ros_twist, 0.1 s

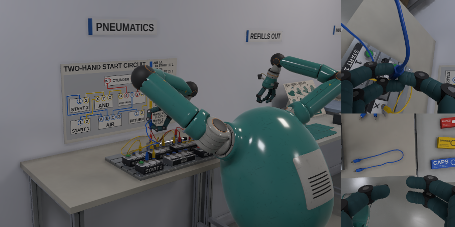R 345 -418 1103, 29 0 -96, 0 -100 0, 22, tips 0 -20 130, 12 19 131, -12 18 130. L 442 238 1056, 35 64 -69, 76 24 61, 0, tips 0 9 129, 12 -13 131, -12 2 127. Base. Camera -800 1150 1489, 75 -62 -24, -63 -77 2

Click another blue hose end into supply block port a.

right_twist: {linear: {x: 0.000, y: 0.000, z: 0.000}, angular: {x: 0.00, y: 0.00, z: 0.00}}
right_gripper: {position: 0.022}
right_thumb: {thumb_x: 0.000, thumb_y: 0.000, thumb_z: 0.000}
right_index: {index_x: 0.000, index_y: 0.000, index_z: 0.000}
right_middle: {middle_x: 0.000, middle_y: 0.000, middle_z: 0.000}
left_twist: {linear: {x: -0.052, y: -0.133, z: -0.144}, angular: {x: 0.57, y: 0.78, z: -0.39}}
left_gripper: {position: 0.000}
left_thumb: {thumb_x: 0.000, thumb_y: 0.000, thumb_z: 0.009}
left_index: {index_x: 0.000, index_y: 0.000, index_z: 0.000}
left_middle: {middle_x: 0.000, middle_y: 0.000, middle_z: 0.000}
cmd_vel: {linear: {x: 0.000, y: 0.000}, angular: {z: 0.00}}
